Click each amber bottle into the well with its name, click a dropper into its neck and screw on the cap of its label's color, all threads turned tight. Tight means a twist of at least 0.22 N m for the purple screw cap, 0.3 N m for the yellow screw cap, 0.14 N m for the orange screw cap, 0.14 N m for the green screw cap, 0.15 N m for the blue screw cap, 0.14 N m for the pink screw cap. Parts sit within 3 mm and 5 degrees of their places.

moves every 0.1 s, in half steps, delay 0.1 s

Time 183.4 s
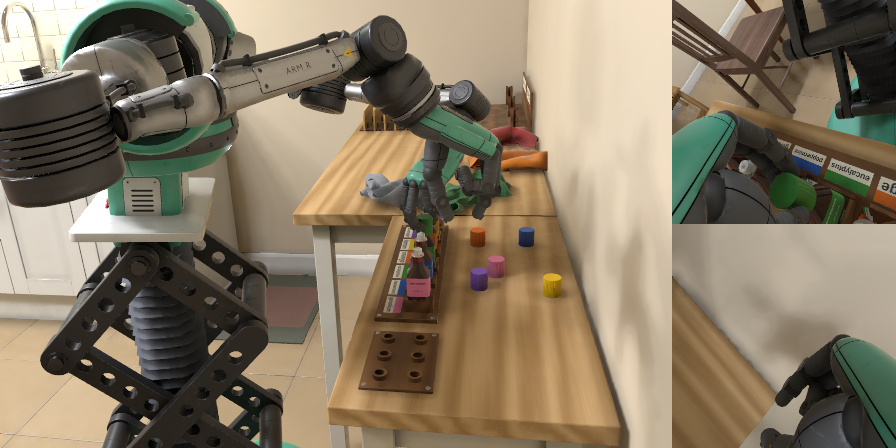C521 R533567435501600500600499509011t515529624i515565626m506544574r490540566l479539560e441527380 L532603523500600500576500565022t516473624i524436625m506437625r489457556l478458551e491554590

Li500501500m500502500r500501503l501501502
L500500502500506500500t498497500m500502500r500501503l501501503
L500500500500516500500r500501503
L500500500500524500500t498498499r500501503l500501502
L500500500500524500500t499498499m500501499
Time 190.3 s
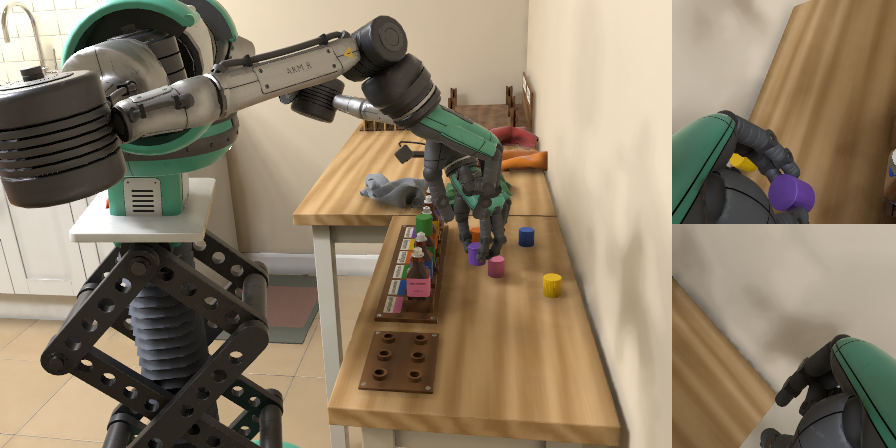C521 R533567435500600500600500509011t515529624i515565626m506544574r490540566l479539560e441527380 L553611511501600500444500583023t515473624i524436626m506435626r490459559l479460554e486558596

L484434584500416500500
L482450590500416500500
L482460594502416500500
L482470596502416502500e475490533
L482476600502414502500e479490526
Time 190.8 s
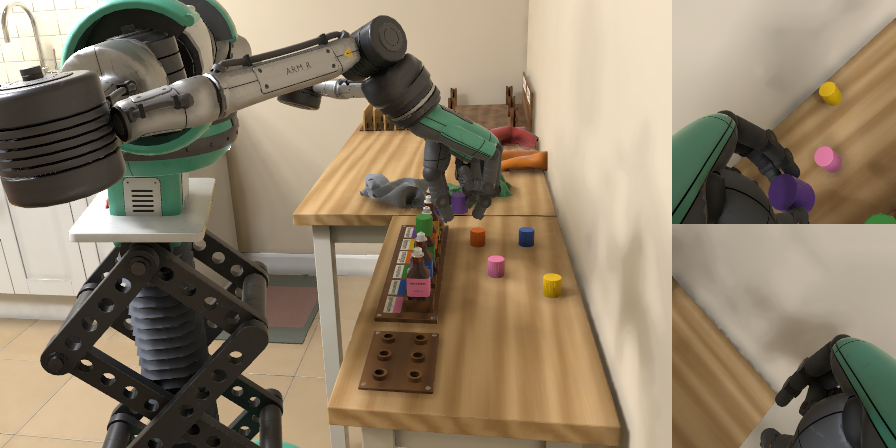C521 R533567435500600500600500509011t515529624i515565626m506544574r490540566l479539560e441527380 L549596532501600500404501527023t515473624i524436626m506435626r490458559l479460554e477555610

L480482604502416502500e479492524
L478490608502416502500e478496522
L480498604502424502500e478496520
L482502594502436502500
L486508574502452502500
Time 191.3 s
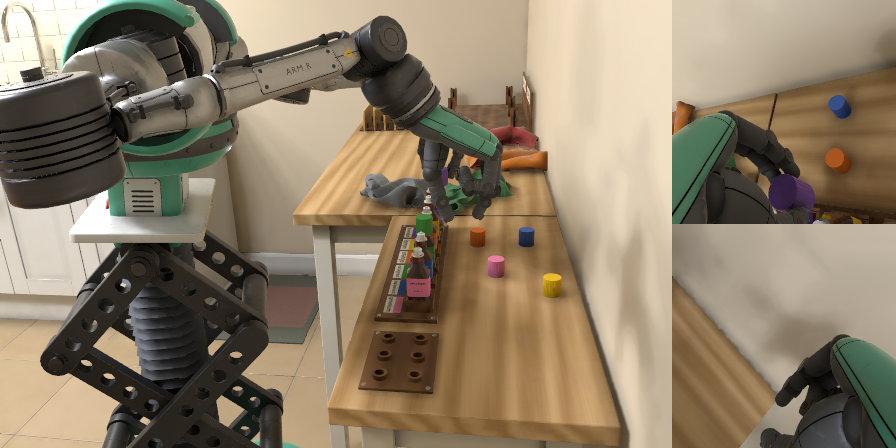C521 R533567435500600500600500509011t515529624i515565626m506544574r490540566l479539560e441527380 L544591558501600500409501458023t515473624i524436626m506435626r490458559l479460554e471553617

L489516554500466502500
L495516532500480502500
L496508514502490502500
hold
hold
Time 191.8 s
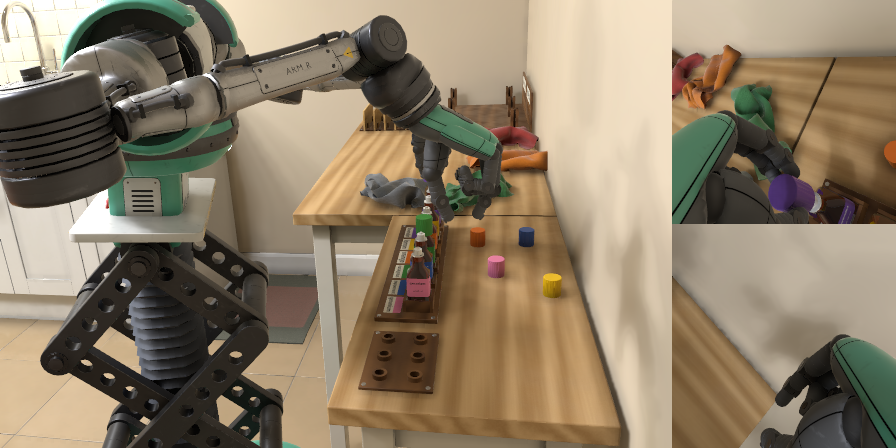C521 R533567435501600500600500509011t515529624i515565626m506544574r490540566l479539560e441527380 L542594570501600500424501435023t515473624i524436626m506435626r490458559l479460554e467553620

hold
L502512500
L502524502t500494499
L502532502t500495499m500502499r500500501
L500530500l500500501
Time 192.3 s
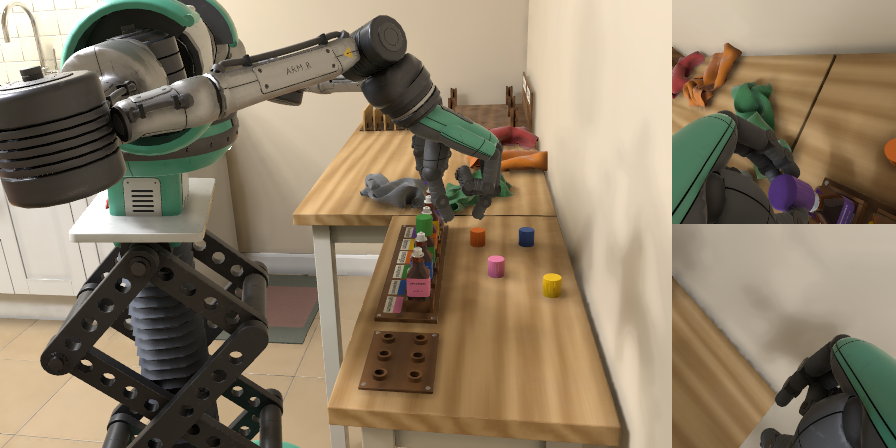C521 R533567435501600500600499509011t515529624i515565626m506544574r490540566l479539560e441527380 L542596570500600501424501435023t515473624i524436626m506435626r490458559l479460554e467554619

L500526500498500500500i500502499
L500522500498504500500t500495499r500500501
L500512500500518500500l501500501
L500502500500536500500m500502500
L500500500500556500500r500500501
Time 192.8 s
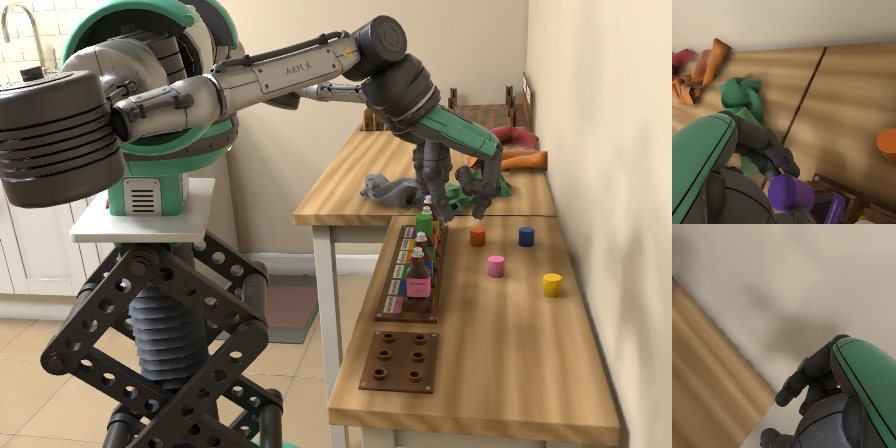C521 R533567435501600500600499509011t515529624i515565626m506544574r490540566l479539560e441527380 L542602570500600500421500438023t515474624i524436625m506435625r490458560l479460555e466556619

L500500500498572500500e455464541
L498500500498580500500
L498500500498582500500
L500500500498584500500
L500500500498584500500
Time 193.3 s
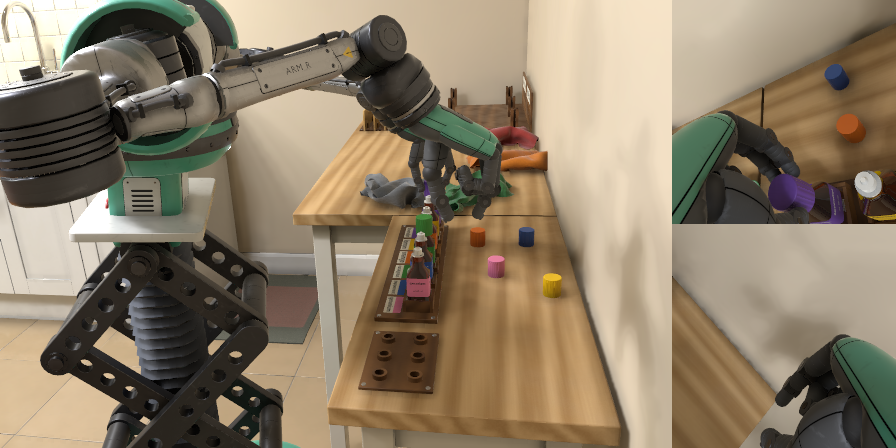C521 R533567435501600500600499509011t515529624i515565626m506544574r490540566l479539560e441527380 L542602570500600501400500492023t515473624i524436625m506435626r490458561l479460555e456548628

L500500500498584500500
L498500500498584498500
L500500500498584498500t500496499l500501501
L500500500498584500500
L500500500498584502500
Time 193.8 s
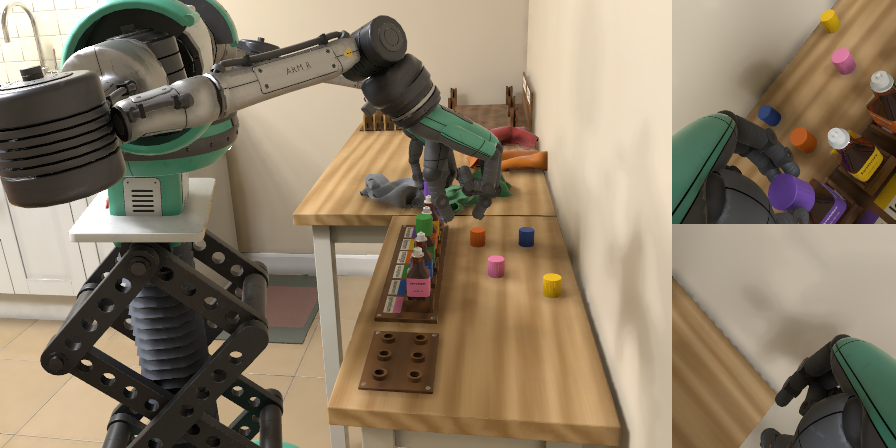C521 R533567435501600500600499509011t515529624i515565626m506544574r490540566l479539560e441527380 L542602570500600501420500560023t516473624i524435625m506435626r490458561l479460555e453544630

L500500500498584500500
L500500500498584500500
L500500500498584500500e555512467
L500500500500584500500
L500500500500584500500
